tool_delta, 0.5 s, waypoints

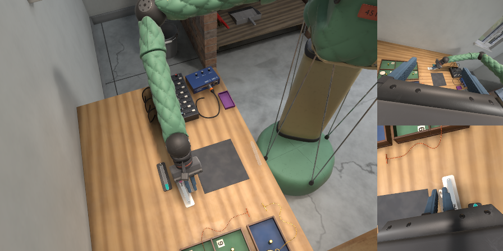R -64 1015 376, 17 89 -43, -93 0 -36, 12. L 382 463 180, -93 32 18, 9 -29 95, 110. Camera 1896, -6 83 55, 100 8 0

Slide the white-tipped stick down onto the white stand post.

R520525515500500500496 L500499501
